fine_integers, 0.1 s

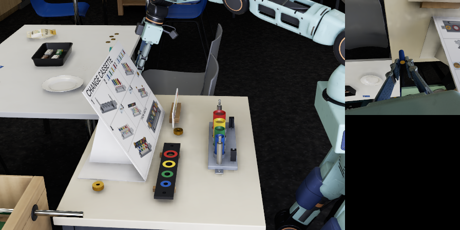R 667 -417 919, 34 8 -94, -26 97 -1, 19. Base. Camera 408 1173 1548, 8 -89 -45, -100 -8 -2
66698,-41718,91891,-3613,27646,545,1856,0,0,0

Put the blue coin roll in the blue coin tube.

64942,-40076,95970,-4352,27551,674,1002,-4,0,0
